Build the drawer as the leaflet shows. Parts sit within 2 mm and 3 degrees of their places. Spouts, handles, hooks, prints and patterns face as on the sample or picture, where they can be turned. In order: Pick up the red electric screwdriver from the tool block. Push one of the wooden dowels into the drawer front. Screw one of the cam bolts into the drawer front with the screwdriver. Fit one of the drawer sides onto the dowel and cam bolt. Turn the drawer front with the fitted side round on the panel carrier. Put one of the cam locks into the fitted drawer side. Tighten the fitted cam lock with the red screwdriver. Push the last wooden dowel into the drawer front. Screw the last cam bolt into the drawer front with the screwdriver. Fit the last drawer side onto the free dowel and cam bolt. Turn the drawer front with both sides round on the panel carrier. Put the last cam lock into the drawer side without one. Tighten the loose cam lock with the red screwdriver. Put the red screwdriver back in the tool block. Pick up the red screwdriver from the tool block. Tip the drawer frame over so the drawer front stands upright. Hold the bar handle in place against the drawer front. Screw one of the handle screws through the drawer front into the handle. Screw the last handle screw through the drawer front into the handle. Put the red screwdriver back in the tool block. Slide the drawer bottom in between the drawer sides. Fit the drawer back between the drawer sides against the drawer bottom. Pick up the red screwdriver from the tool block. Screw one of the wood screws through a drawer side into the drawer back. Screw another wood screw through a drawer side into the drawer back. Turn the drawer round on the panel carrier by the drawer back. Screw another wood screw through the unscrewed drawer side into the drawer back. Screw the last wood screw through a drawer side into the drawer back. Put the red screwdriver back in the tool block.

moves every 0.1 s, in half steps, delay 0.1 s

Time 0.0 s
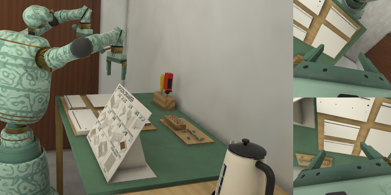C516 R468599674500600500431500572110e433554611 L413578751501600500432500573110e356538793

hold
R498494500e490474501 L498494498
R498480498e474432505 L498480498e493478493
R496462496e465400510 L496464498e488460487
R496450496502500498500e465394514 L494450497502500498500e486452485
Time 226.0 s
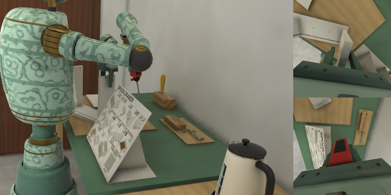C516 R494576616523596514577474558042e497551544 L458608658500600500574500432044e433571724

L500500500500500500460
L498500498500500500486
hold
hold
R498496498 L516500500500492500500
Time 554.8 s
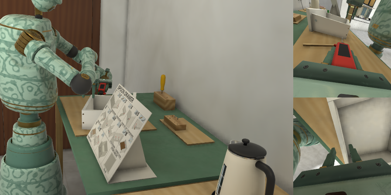C516 R434627667502600500600498499041e436592597 L439643756500518402400499500042e381591811

L474514459
L490506463
L498498480
hold
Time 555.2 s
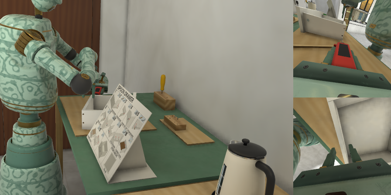C516 R434627667502600500600498499041e436591597 L435645749498513401400500502042e379595809

L500498500498500500500
hold
hold
hold
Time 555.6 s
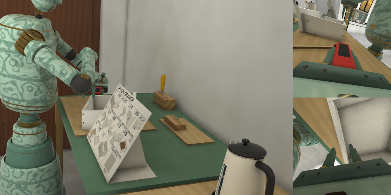C516 R434627667502600500600498499041e436592597 L435645748498512401400500502042e379595809

R500516502e489522505
R499532506500500498500
R499542506
R499542506500500498500
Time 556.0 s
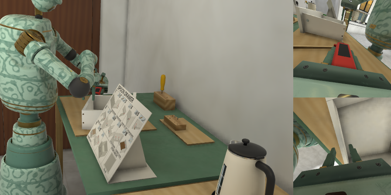C516 R434631668503600500600497499041e434596598 L435645748498512401400500502042e379595809

R499538506500500498500
R499530506
R500518502
hold
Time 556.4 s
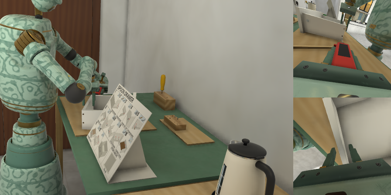C516 R434639669504600500600496499041e429603599 L435645748498512401400500502042e379595809

hold
R498498500
R498498500500500498460
hold
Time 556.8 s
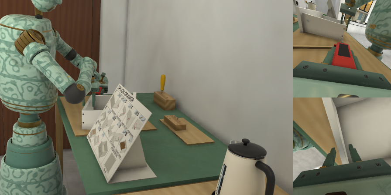C516 R434639669504600500600496498041e428603599 L435645748498512401400500502042e379595809

R500500500500500500500
hold
hold
hold
L499496492
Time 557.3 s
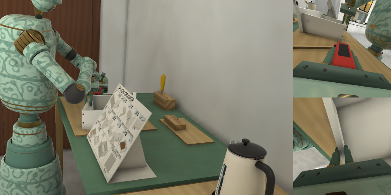C516 R434639669504600500600496499014e428603599 L435645748498512401400500502042e379595809

R500502500 L500492486e504492502
L502490484
L501492488
L501496492
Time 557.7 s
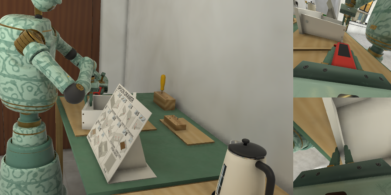C516 R434639669504600500600496499014e428603599 L435644746498512401400500502042e379594809

L500498498
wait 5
L498498498
L499498494
L499500494
